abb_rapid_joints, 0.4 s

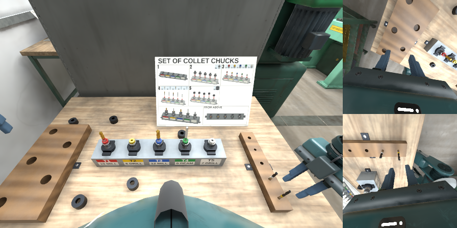R joints 109 100 -113 139 -81 84 -66, 246 -310 128, -7 25 -97, -97 -26 1, 30. L joints 104 90 -86 113 -83 106 -139, 337 442 233, 0 0 -100, 30 -95 0, 50. Torso joints 435. Base. Head 0 44. Camera 111 0 507, 72 0 -69, 0 -100 0
T_ROB_R: MoveAbsJ [109.3,100.1,-112.8,139.2,-81.3,84.3,-65.9], vmax, fine, tool0;
T_ROB_R: g_MoveTo 29.7;
T_ROB_L: MoveAbsJ [103.7,90.5,-86.3,113.1,-82.9,106.0,-138.8], vmax, fine, tool0;
T_ROB_L: g_MoveTo 50.5;
Set_torso [434.9];
Set_base [0.0,0.0,0.0];
Set_head [0.0,44.0];

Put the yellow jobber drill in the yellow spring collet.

T_ROB_R: MoveAbsJ [107.8,101.2,-113.8,138.9,-83.2,82.9,-67.7], vmax, fine, tool0;
T_ROB_L: MoveAbsJ [103.7,90.4,-86.4,113.1,-83.0,106.1,-138.8], vmax, fine, tool0;
Set_base [0.1,0.0,0.0];
